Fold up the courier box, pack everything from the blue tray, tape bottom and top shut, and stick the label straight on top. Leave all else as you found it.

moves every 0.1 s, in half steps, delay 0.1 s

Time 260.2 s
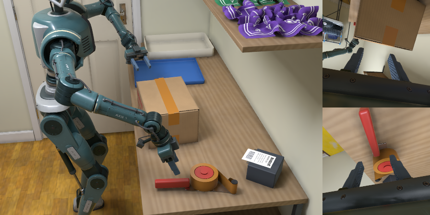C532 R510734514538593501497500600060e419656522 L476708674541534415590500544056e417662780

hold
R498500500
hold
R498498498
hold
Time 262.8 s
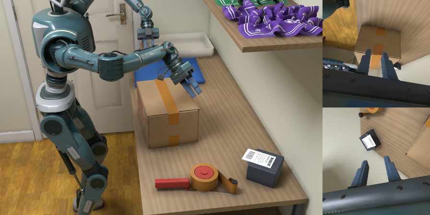C532 R534693579559567455457573553036e455644545 L483698697509581442599499513024e425618766

R520500543479488498500 L504494511508504500496e503498495
R504500509
hold
hold
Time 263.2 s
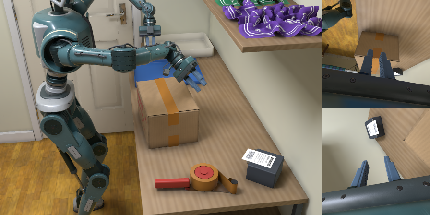C532 R539692590565557450454582534036e463643556 L484696700505585447600500509016e425617765

B500499500
B500495501
B500489503
B500483505
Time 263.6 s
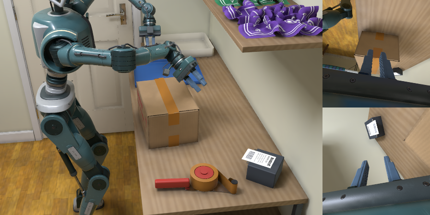C532 R540692590565557451454582534036e464643554 L484697699506585447600500510016e425617763

B500478506
B500474507
B500470508
B500467510
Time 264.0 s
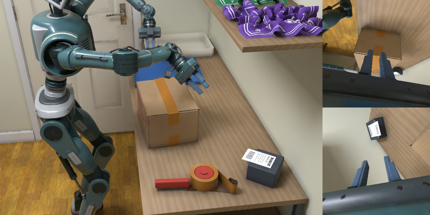C532 R542692584566557452453582533036e466643548 L484696693506585447599500511016e424617757

B500464510
B500463510
B499462510
B499463511
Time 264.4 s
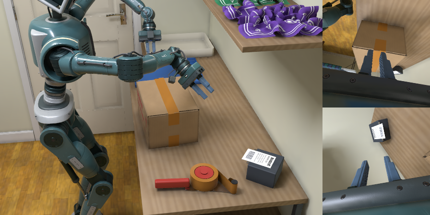C532 R545692574567558453452582532036e471643536 L485696681508585448599500514016e423617743

B500464511
B500466510
B500469508
B500473507
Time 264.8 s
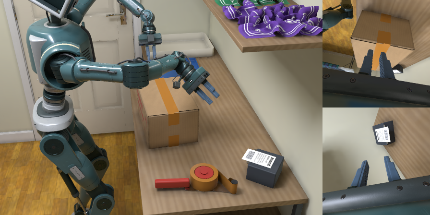C532 R550692564569558456451582531036e476643524 L486696669509585448599500517016e422617730

B500478506
B500483505
B500488503
hold
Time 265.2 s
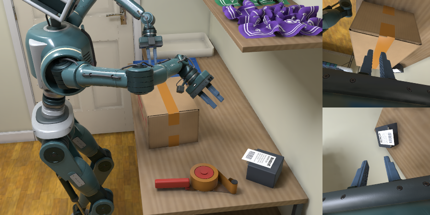C532 R553692557570558457451582530036e481643515 L487696661510585448598500519016e422617720

hold
hold
hold
hold
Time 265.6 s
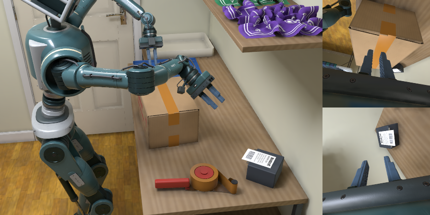C532 R553692557570558457451582530036e481643515 L487697661510585448598500519016e422617719

R504506498
R515536491
R531568483
R538588477
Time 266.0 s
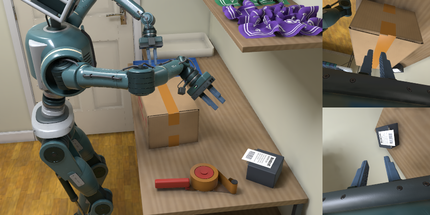C532 R555697556570558457451582530036e481646516 L487696661511585448598500519016e422617719

R540590476
R538588477500498498500e509538515
R538586479
R538586479
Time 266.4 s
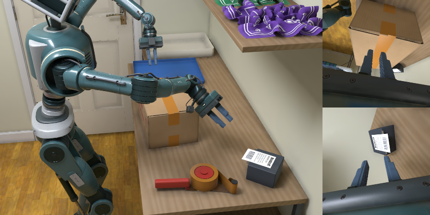C532 R563716551570557457451582529036e483655519 L487696660511585448598500519016e422617719

R536584479
R523552486502498500500
R508518495
hold
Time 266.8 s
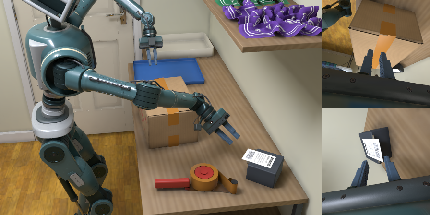C532 R569729547570557458451582529036e484662522 L487697660510585448598500519016e422617719

hold
hold
hold
R500500502
hold
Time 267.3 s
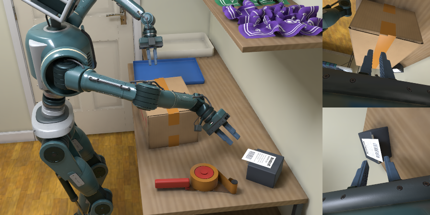C532 R569729547571557458451582530036e484662522 L487696660510585448598500519016e422617719

hold
hold
R525518486
R546538474
R551542469
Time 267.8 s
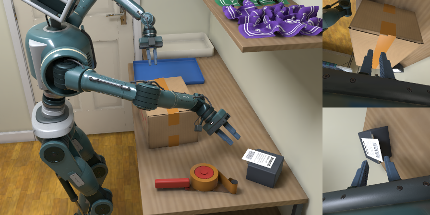C532 R572732546570557458451582530036e485665525 L487696660511585448598500519016e422617719

R542534476
R533524483
R523520488
R513512493
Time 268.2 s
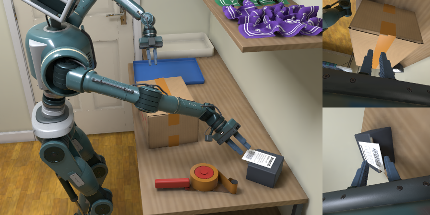C532 R580738541570558458451582530036e485670531 L487696660511585448598500519016e422617719

hold
hold
hold
R500498498500500500464
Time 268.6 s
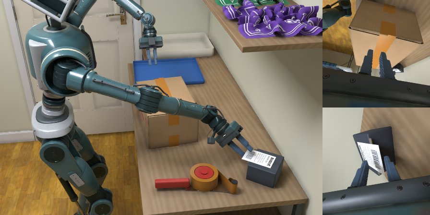C532 R582740541570558458451582530036e485671531 L487696660510585448598500519016e422617719

hold
R500496500
hold
hold
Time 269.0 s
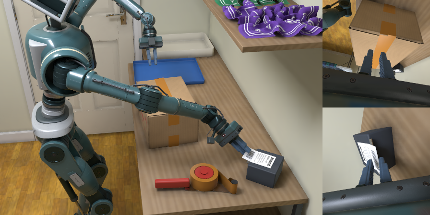C532 R581739541570558458450582530009e485670531 L487696660511585448598500519016e422617719

R504498498
hold
R498506500
R498486500e503482494
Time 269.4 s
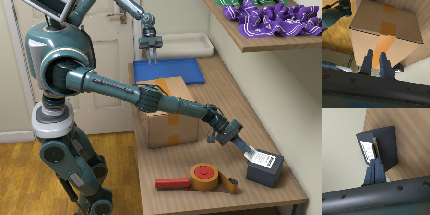C532 R582737540571556458452583529000e485670530 L487696660511585448598499519016e422617719

R498462502
R498438502
R496426502
R496410502
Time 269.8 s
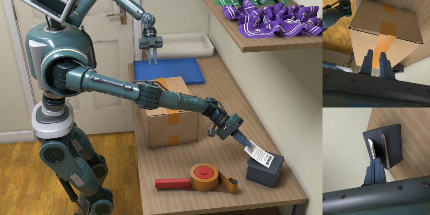C532 R581728541571557458451582529000e486665527 L487696660510585448598500519016e422617719

R492396505e493442468
R485394511e494440476
R474404522500498500500
R461422540500488500500
